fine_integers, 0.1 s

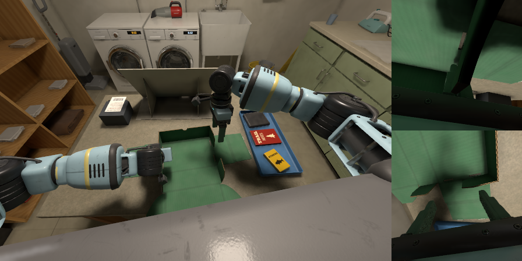R 483 -162 123, -21 2 -98, 98 -3 -21, 82. L 488 80 26, 60 -2 -80, 3 100 0, 3. Base. Head -10 52. Camera 150 -13 576, 61 -11 -78, -18 -98 0
48337,-16190,12340,-21408,-20637,2147,8166,48756,8043,2602,421,24913,-113,268,0,0,0,-1781,8998

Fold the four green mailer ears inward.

48418,-16181,12302,-21429,-20650,2158,8166,48790,8176,2309,398,24979,-17,403,-1,3,1,-1763,8990
